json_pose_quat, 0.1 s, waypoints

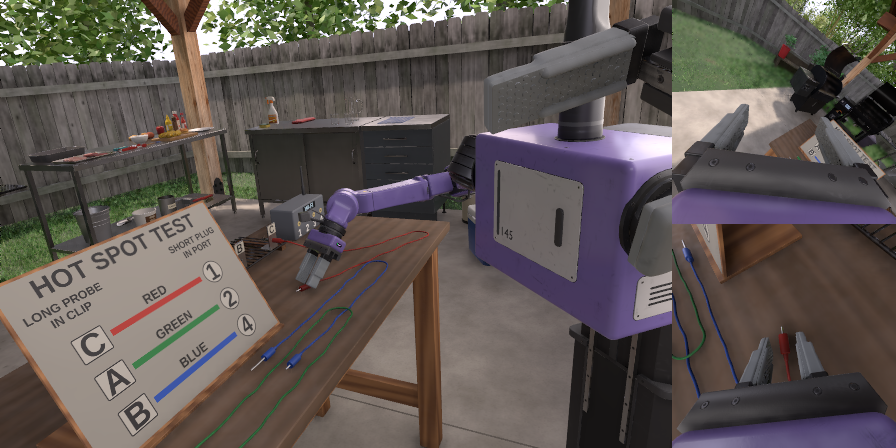R 416 -451 24, 61 28 -74, 41 -91 0, 35. L 449 428 472, 97 -12 -21, -3 -93 37, 94. Base. Camera 596 587 515, -24 -92 -32, -96 28 -9
{"right": {"position": [0.416, -0.451, 0.024], "rotation": [0.075, -0.913, -0.198, -0.349], "gripper": 0.035}, "left": {"position": [0.449, 0.428, 0.472], "rotation": [0.159, 0.772, 0.103, 0.607], "gripper": 0.094}, "base": [0.000, 0.000, 0.000]}

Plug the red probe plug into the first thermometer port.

{"right": {"position": [0.415, -0.452, 0.018], "rotation": [0.076, -0.914, -0.192, -0.350]}, "left": {"position": [0.448, 0.428, 0.472]}, "base": [0.000, 0.000, 0.001]}
